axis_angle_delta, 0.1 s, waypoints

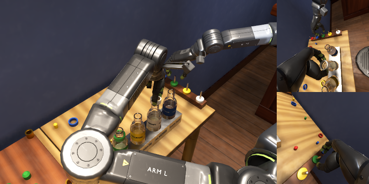R 574 -82 85, 6 4 -100, 84 54 7, 42, tips 15 19 125, 24 76 126, 6 76 125, -10 40 66, -21 39 59. L 424 149 191, -14 15 -98, -66 72 21, 30, tips 15 -24 124, 24 -69 125, 6 -69 125, -10 -43 56, -22 -42 51. Base. Camera -27 530 775, 60 -41 -69, -56 -83 0

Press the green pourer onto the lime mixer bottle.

right position: 0.1 0.2 -1.0; gripper: 4.6; thumb: 0.0 -0.2 0.0; index: 0.0 0.1 0.0; middle: 0.0 0.1 0.0; ring: 0.0 0.0 0.1; little: 0.0 0.0 -0.1
left position: -0.3 0.2 -0.6; rotation: 0.71 -0.63 -0.31 0.3; gripper: 1.6; thumb: 0.2 -1.4 -0.4; index: -0.1 0.8 -0.2; middle: 0.0 0.5 -0.2; ring: 0.0 0.0 0.0; little: 0.1 0.1 0.1
base: 0.0 0.0 0.0
